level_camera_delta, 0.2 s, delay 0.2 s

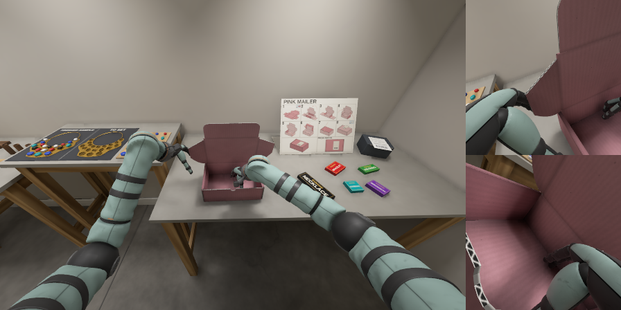R 20 530 462, -10 99 -1, -39 -4 92, 81, tips 13 -9 103, 18 89 104, 3 90 105. L -158 402 455, 50 87 3, 9 -2 -100, 81, tips 13 11 103, 18 -90 104, 3 -90 105. Base. Camera 544, 0 62 78, 100 0 0

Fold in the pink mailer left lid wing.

R501509499498500500489t500504501i501500500m500492502 L563496481499501500500t500500500i500501501m500500500 B500500500
